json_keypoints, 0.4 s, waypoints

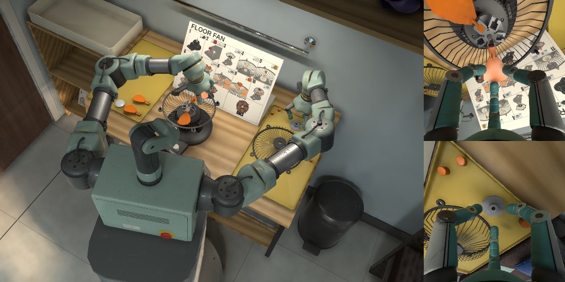R 585 -457 830, 0 0 -100, -17 -99 0, 50, tips 0 -33 147, 29 16 146, -28 16 147. L 519 -54 970, 31 -10 -94, 35 94 1, 33, tips 0 25 146, 22 -12 146, -20 -12 146. Base. Camera -461 -213 2167, 54 6 -84, 18 -98 5
{"right": {"points": [585.0, -457.4, 949.5, 590.5, -422.9, 829.5, 578.8, -491.7, 829.5], "thumb": [0.0, -33.0, 146.6], "index": [28.6, 16.3, 146.1], "middle": [-28.4, 16.4, 146.6]}, "left": {"points": [481.6, -42.0, 1083.7, 528.6, -29.5, 970.8, 510.1, -79.3, 970.1], "thumb": [0.0, 24.9, 146.0], "index": [22.3, -12.3, 146.3], "middle": [-20.1, -11.7, 146.2]}, "base": [0.0, 0.0, 0.000]}

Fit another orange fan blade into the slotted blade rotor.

{"right": {"points": [584.9, -458.0, 949.3, 590.4, -423.2, 829.3, 578.7, -492.4, 829.3], "thumb": [0.0, -33.6, 146.9], "index": [28.7, 16.3, 146.0], "middle": [-29.0, 16.6, 146.4]}, "left": {"points": [481.6, -43.1, 1080.4, 525.7, -37.6, 967.3, 512.5, -73.5, 966.9], "thumb": [0.0, 3.9, 136.0], "index": [-3.8, 2.6, 130.3], "middle": [5.7, 3.3, 130.2]}}
